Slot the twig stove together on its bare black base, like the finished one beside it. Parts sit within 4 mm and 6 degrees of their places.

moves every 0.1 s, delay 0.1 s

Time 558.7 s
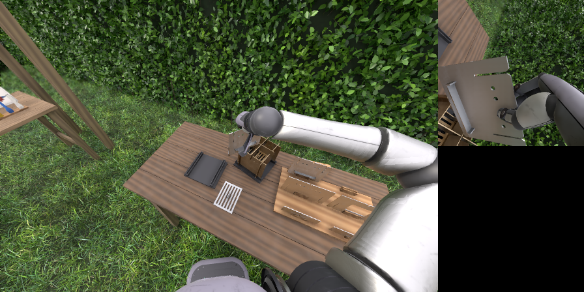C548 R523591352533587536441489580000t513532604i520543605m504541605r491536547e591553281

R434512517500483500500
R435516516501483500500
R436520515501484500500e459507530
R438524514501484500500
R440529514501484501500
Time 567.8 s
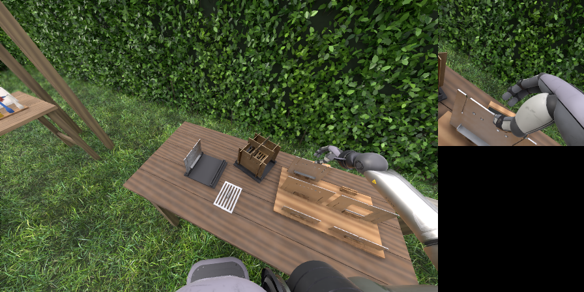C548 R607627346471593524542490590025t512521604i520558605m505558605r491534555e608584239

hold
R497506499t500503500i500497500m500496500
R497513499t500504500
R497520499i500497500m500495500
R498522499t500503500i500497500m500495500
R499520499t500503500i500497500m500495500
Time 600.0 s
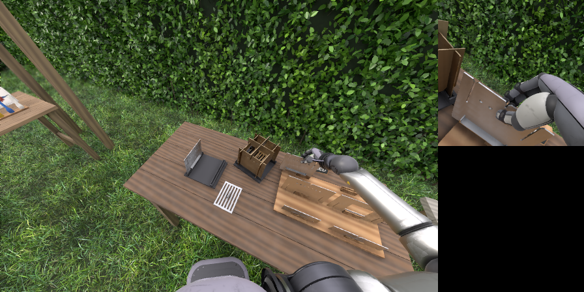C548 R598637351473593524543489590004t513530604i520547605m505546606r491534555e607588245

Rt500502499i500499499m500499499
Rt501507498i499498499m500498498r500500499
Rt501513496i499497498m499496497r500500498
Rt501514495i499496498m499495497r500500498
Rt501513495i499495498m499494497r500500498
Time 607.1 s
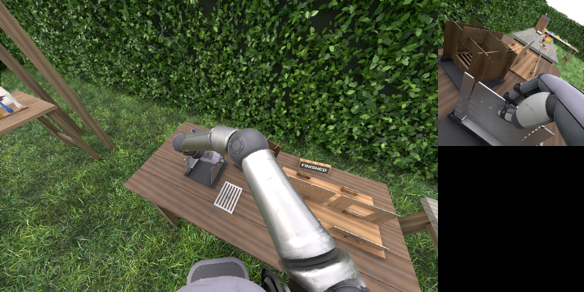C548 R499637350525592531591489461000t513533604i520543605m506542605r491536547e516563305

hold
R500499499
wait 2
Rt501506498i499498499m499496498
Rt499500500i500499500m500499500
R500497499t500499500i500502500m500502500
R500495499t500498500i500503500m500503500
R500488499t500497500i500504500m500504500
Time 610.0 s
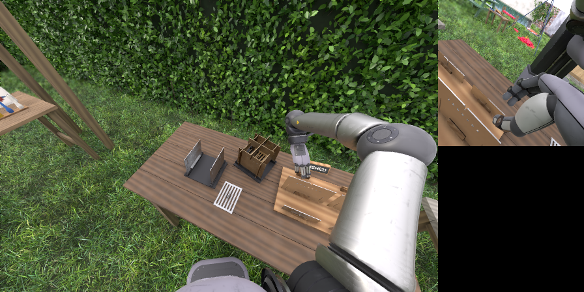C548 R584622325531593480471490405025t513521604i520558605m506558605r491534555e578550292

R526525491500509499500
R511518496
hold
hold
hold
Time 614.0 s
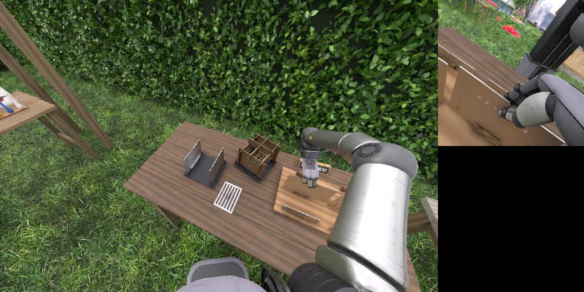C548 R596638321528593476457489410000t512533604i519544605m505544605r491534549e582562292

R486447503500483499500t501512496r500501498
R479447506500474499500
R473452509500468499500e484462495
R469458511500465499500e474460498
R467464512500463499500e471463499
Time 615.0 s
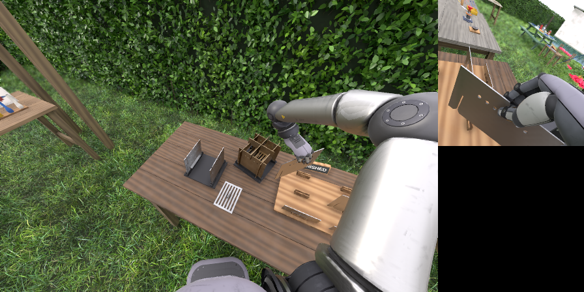C548 R574605331538592507540490409000t513534604i520545605m506544605r491536547e567533288

R458482516500463499500
R458484517501463499500
R458486517501464499500
R457487517501464499500
R457489517500463499500
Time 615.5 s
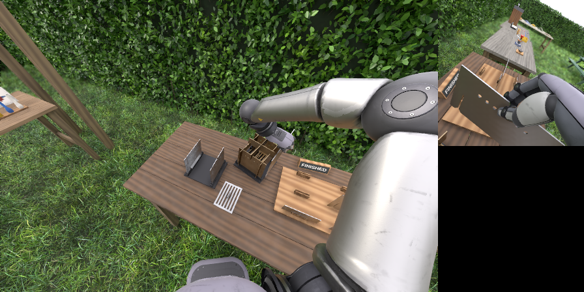C548 R557599339531591526581489443000t513534604i520545605m506543605r491537547e558526286

R457490518500463499500
R457491518500463499500
R457493518501463499500
R457494519501463499500
R457495519501463499500
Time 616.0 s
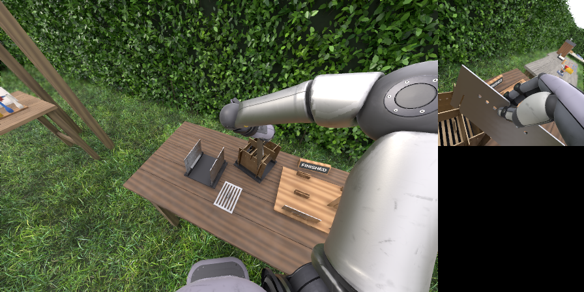C548 R538596348514591539599488494000t513534604i520545605m506543605r491537547e553523285

R457496519500463499500
R456497519500463500500
R457499519500464500500
R457500520501463500500
R458502520501463499500
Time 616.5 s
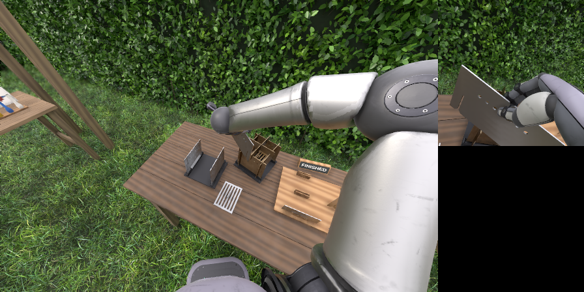C548 R520595357493591541588487546000t513534604i520545605m506543605r491537547e552523285

R458503520501463499500i499497499
R458505520501463499500
R456510521501465500500
R453515523500469500500
R458521520500476500500
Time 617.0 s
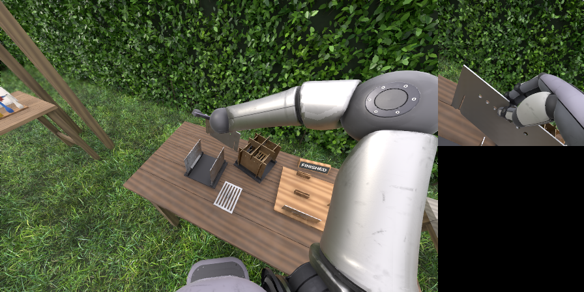C548 R501598366474591532552485584000t513534604i520545605m506543605r491537547e553527289

R469524515500486500500
R482521508
R492512502501498501500
R498504499
hold
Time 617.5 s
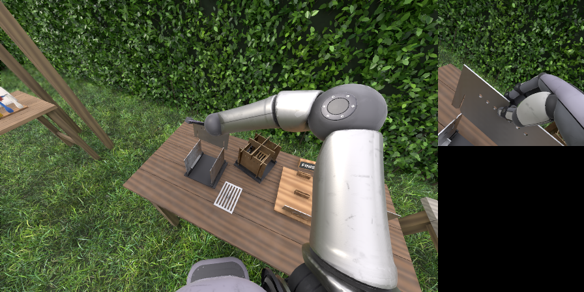C548 R490607371469591527536485592000t513534604i520545605m506543605r491537547e547534296

hold
hold
Rm498492496
hold
hold
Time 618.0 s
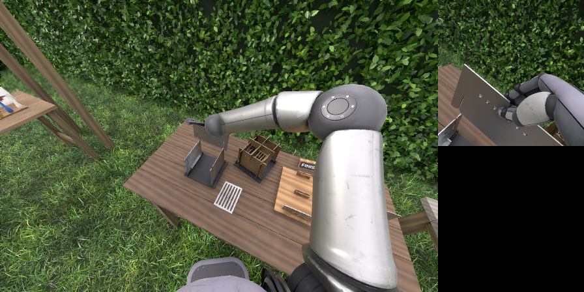C548 R490607371469591527536485592000t513534604i520545605m505543605r491537547e547534296

R501498498m500494496
hold
hold
hold
hold
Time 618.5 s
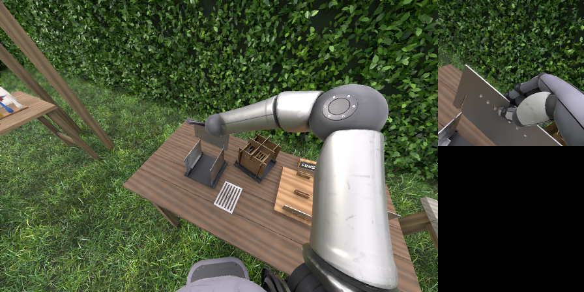C548 R491607371468591527537485592000t513534604i520545605m504543605r491537547e548534296

R497499499499499498500
R495500499499497497500
R494501499498496496500
R493502499498495496500
R495504499
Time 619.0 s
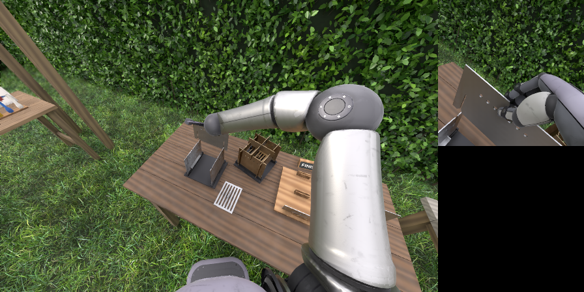C548 R490608371471592525533485593000t513534604i520545605m504543604r491537547e546534296

R496506499499498498500
R498508499t500512495
R499508499
hold
hold
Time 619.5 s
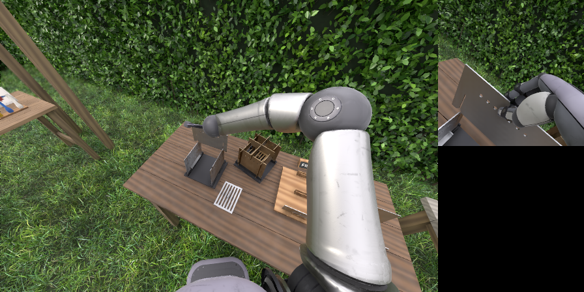C548 R489611371472593523531486594000t513534604i520545605m504543605r491537547e545536298

hold
hold
R499506498500500499500
R499515498
R500525498499500498500
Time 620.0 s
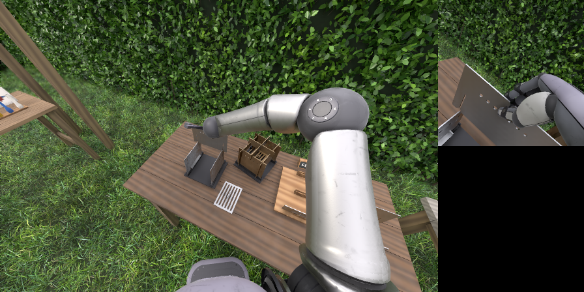C548 R489613371473593523530486594000t513534604i520545605m504543605r491537547e544536298

R500530499500500499500
R500533499
R500534499
R500533499t499511496
R499530498
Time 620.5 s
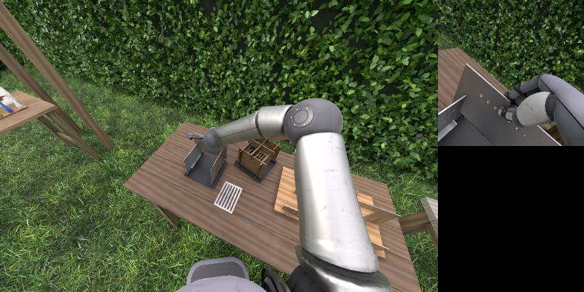C548 R489627371474594523530486594000t513534604i520546605m504543604r491537547e542543302

R499524498
R500517498
R500511498
R500508499
R500506499
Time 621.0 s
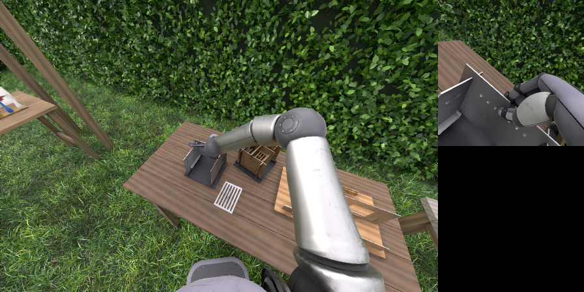C548 R489636371474594523530486594000t512534604i520546605m504543604r491537547e540550305

R500505499
hold
hold
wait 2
Rt499509497i500497499m500495498
Rt500503499i500499500m500498499
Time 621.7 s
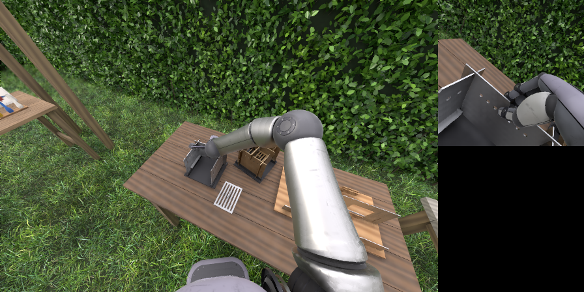C548 R489638371474594523530486594000t512534604i520546605m505543605r491537547e540552306

R499498499t500499500i500501500m500501500
R499496499t500498500i500502500m500502500
R499488499t500497500i500503500m500503500
R500478497t500496500i500505500m500504500
R503466492t500490500i500510500m500512500r500499503
R507459483t500491500r500498505
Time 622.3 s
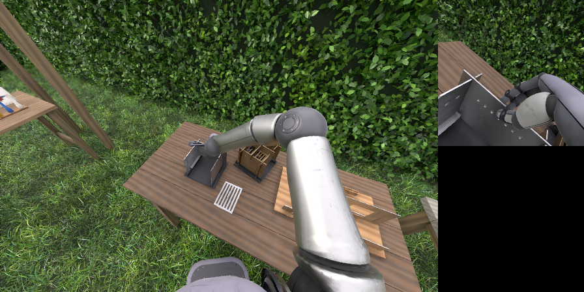C548 R489633371474594523530486594007t512529604i520550605m505548605r491537547e540549305

R514465468t500493500r500498506e525468482
R521479454499501500500m501503500r500499505e530473482
R524495448499507500500r500499503e524482486
R522504450498515499500e511489492
R517509459497525499500r500500501e494495498
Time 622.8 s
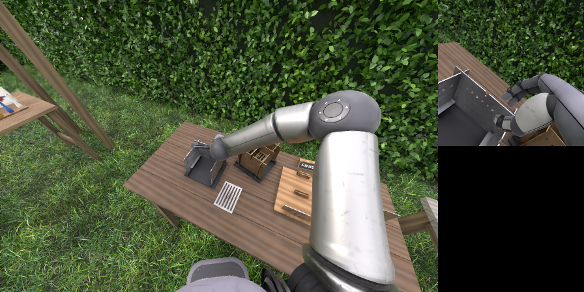C548 R496624356474594523534486593024t512521604i520558605m505558605r491534555e549537298

R513510467496531499500
R510510473496535499500
R509511475495536498500
R509512477495537498500
R508512477495536498500
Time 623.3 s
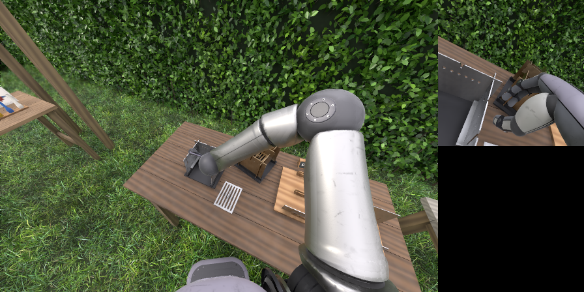C548 R502628343487595527573490568024t512521604i520558605m506558605r491534555e544537299

R508513478496536499500
R508513478496536499500
R508515479496537499500
R508516480495536499500
R507517481495536499500
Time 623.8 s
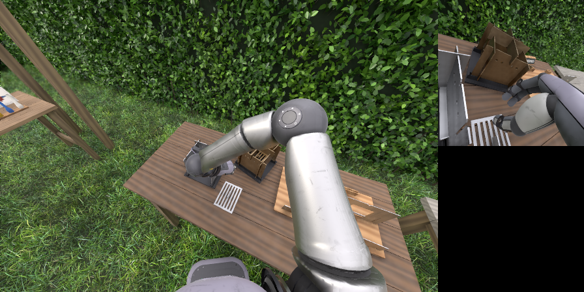C548 R507634334502597523597492522024t512521604i520558605m506558605r491534555e536543302

R508518482495536498500
R507519483496536498500
R507521484496535499500
R507528483497531499500
R508535483497524499500
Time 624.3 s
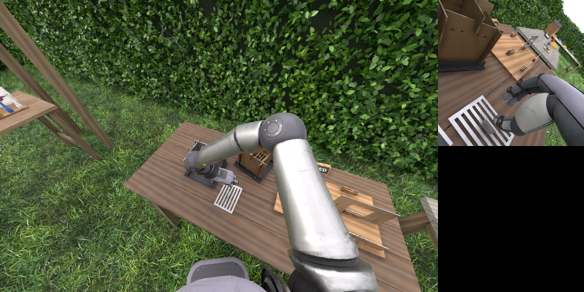C548 R510643326514598512595490470024t512521604i520558605m506558605r491534555e533553306

R506538486498515500500
R504534491499507500500
R502522495
hold
hold
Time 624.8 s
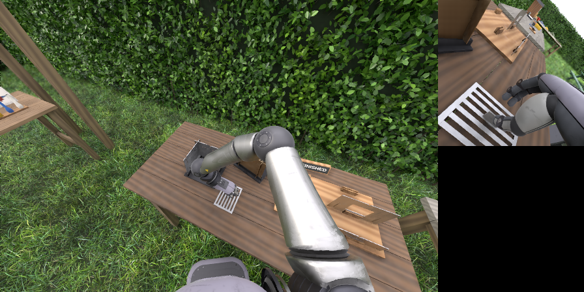C548 R512656322516598507588489454024t512521604i520558605m506558605r491534555e532564309

hold
hold
R498509499t500505500i500495500m500496500
R497517498
R497522498t500505500i500494500m500496500
R498521498500500501500t500505500i500494500m500496500
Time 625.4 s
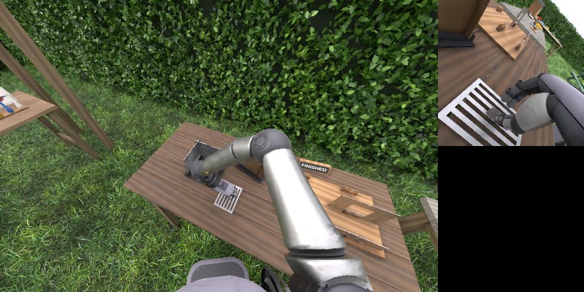C548 R512660321516598507588489454017t512525605i520553605m506554605r491534555e531567309

R499514499t500504500i500494500m500496500
Rt500505500i500494500m500496500
Rt500505500i500494500m500495500
Rt500505500i500494499m500495500
Rt500505500i499498499m500495500
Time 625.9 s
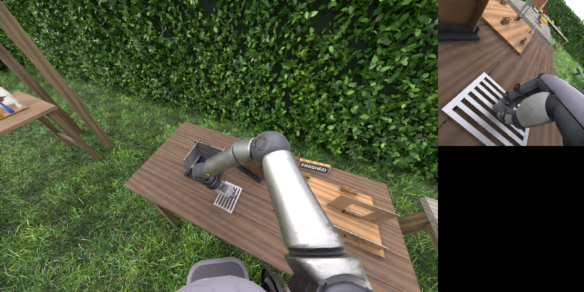C548 R511663322512599511588495453003t512532605i521546606m506548605r491534555e531569310

Rt500502500m500495500
Rt500503498i499497499m500500499
Rt501508497i499494499m499498498r500500499
Rt501512495i499493497m499496497r500500497
R501506497496499495500i498493497
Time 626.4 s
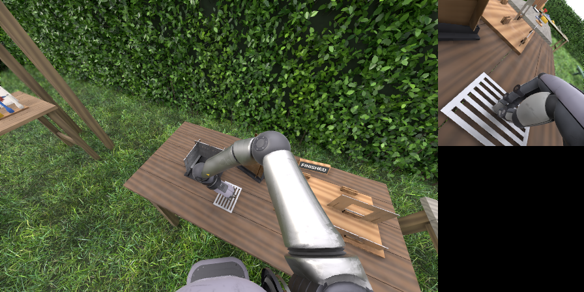C548 R511663322511599511588495453000t512533604i520544606m505545605r491534555e532569310

Rr500500498
Rt502511496i498494498r500500498
R501501497r500500498
R501493497r500500498
R501482497
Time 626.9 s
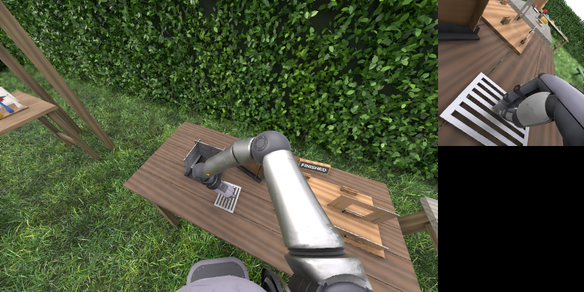C548 R511663322512599511588494454000t512534604i520543606m505545604r491534551e532569309

R500470498t502510497r500501498
R500469499
R500478499i499495498r500501498
Rr500501498
hold
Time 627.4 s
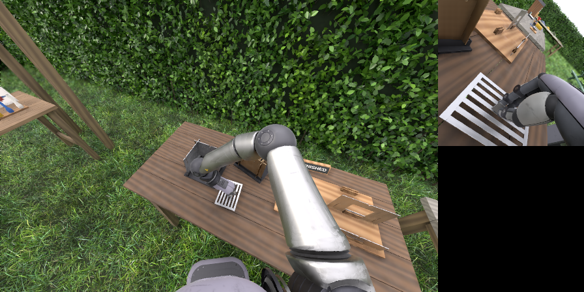C548 R512654321515599508588490454000t512534604i520543606m505545604r491535548e533563309

hold
hold
hold
hold
R499500499
hold
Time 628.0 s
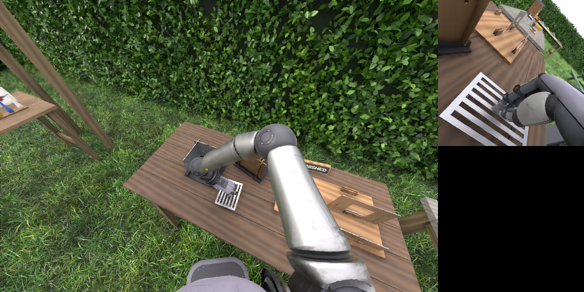C548 R512653321516598508588489454000t512534604i520543606m505545605r491536547e533563308

hold
hold
R500489499
R499478500
R497461503
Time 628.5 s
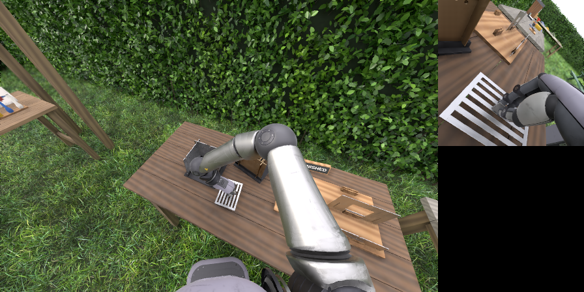C548 R512652321516598508588489454000t512534604i520543606m505545605r491536547e533562308

R495449505
R490441511500496500500
R487441514500491500500
R485449517500481500500
R485459517500472500500
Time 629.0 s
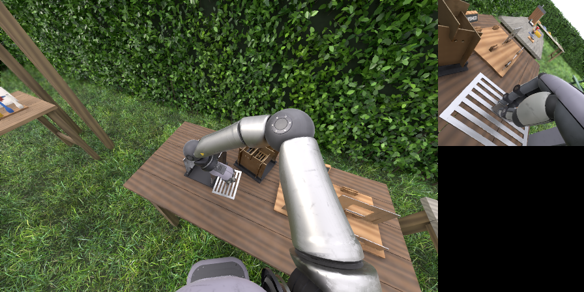C548 R508630326515599509591490460000t512534604i520543606m505545605r491536547e535550305

R485468518500466500500
R484473519500464501500
R482477521500463501500
R481480523500463501500
R480484524500463500500
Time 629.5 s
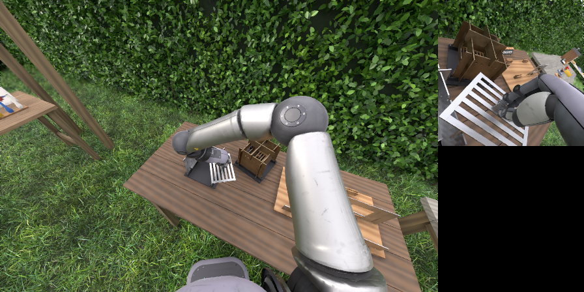C548 R502618334508599514599491509000t512534604i520543606m505545605r491536547e534541301

R480487525500463500500
R479490526500462501500
R479493527500463501500
R479498527500463501500
R478504528500464501500
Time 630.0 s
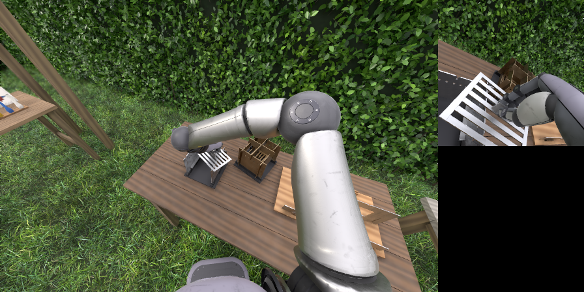C548 R493614346499599515580492559000t512534604i520543606m505545605r491536547e537538300

R477514529500468501500
R477523530500475501500
R481529523500484500500
R488529514
R494521505
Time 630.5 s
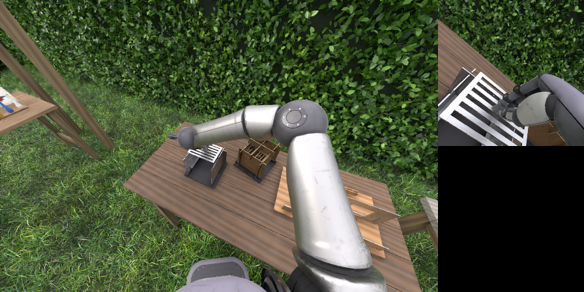C548 R484622358493599513552493585000t512534604i520543606m505545605r491536547e537544303

hold
hold
hold
hold
R500506500
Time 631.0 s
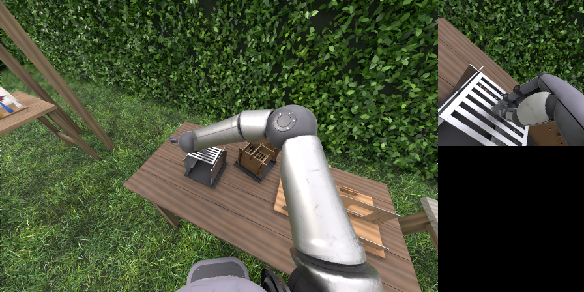C548 R483626359492599513551493586000t512534604i520543606m505545605r491536547e535548304

R500514500
R500523500
R499529500
R499532499
R499533499
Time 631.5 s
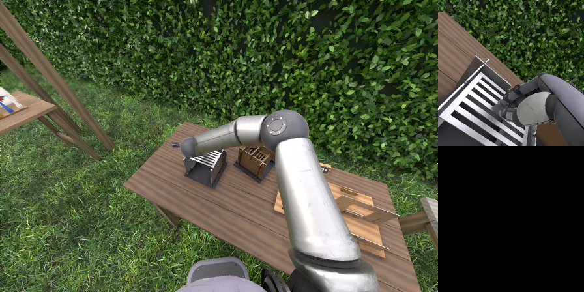C548 R483634359492599513551493586000t512534604i520543606m505545605r491536547e533551305

R500532499500500501500
R500530499
R500525499
R499519498
R499512498
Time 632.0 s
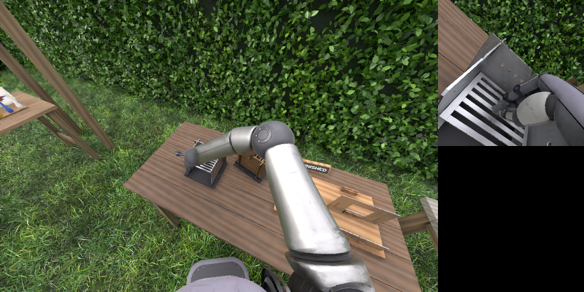C548 R483647359491599513551493586000t512534604i520543606m505545605r491536547e530560307

R500507499
hold
hold
hold
hold
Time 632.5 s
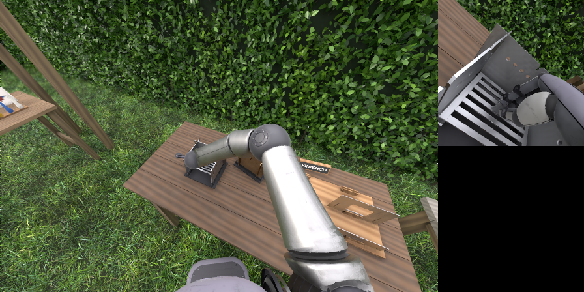C548 R483650359491599513551493586000t512534604i520543606m505545605r491536547e529562308

hold
hold
hold
Rt502511496i499496499
hold
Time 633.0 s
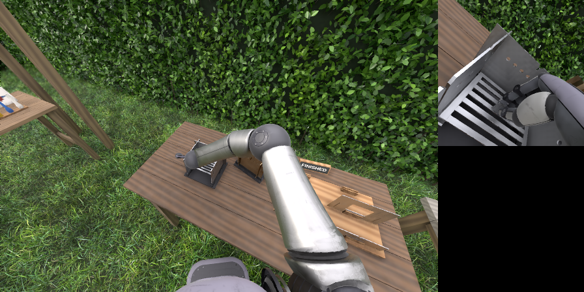C548 R483650359491599513551493586000t512534604i520543606m505545605r491536547e529562308

R500498499
hold
hold
R499499498500499500500
R499500498500498501500
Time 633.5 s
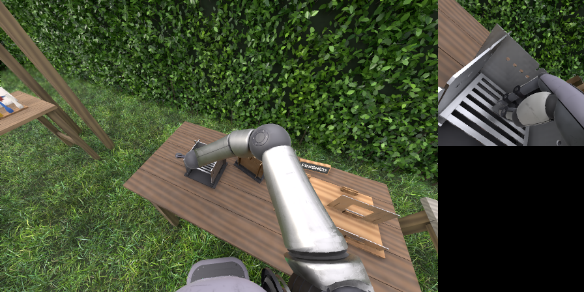C548 R483650359491599513551493586000t513534604i521544606m505545605r491536547e529562308

R500503498
R500505498501498501500
R500507498
R500506499
R499504499
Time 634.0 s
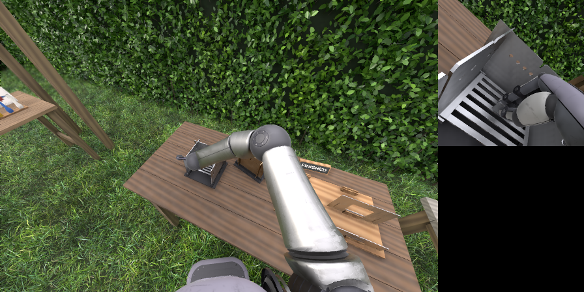C548 R483652359490599513549493587000t513534604i521544606m505545605r491536547e530563308

hold
hold
R500499499
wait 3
Rt502508497m500496498
R500498499t501503499i500499499m500499499
R500497499t500499500i500501500m500501500
R500495499t500498500i500502500m500502500
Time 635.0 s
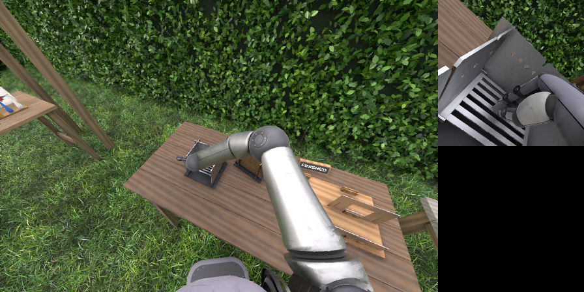C548 R483653359490599513549493587000t513533604i521544606m505545605r491536547e529564308

R500487499t500497500i500503500m500503500
R500478499t500496500i499505500m500504500
R499462499t500489500i500513500m500512500r500499504
R500449498t500489500i500513500
R504440497500501500500r500499505
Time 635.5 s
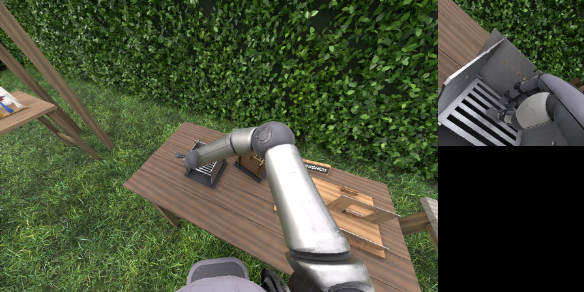C548 R483647359490599513549493587011t512527605i520551606m505552605r491535548e531559308

R510440494500502500500m500503501r500499504
R527453489500507499500r500499504
R544469482501513499500i499500499e534475489
R556483477501522498500
R560491476502529498500
